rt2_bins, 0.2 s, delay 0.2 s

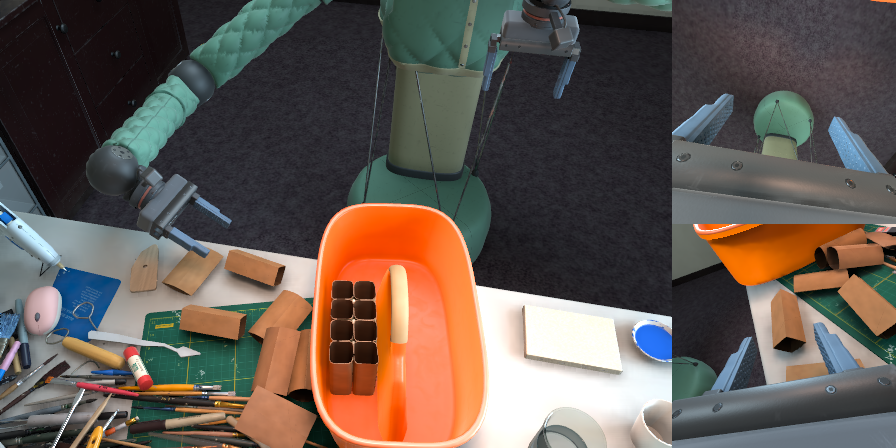R 848 -370 77, 16 87 -46, 98 -18 0, 66. L 581 131 286, 0 0 -100, 0 -100 0, 110. Camera 1423 -26 797, -66 -13 -74, -20 98 0

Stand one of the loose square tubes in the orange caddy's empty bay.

0 128 128 128 129 129 126 102 128 128 128 128 128 128 0
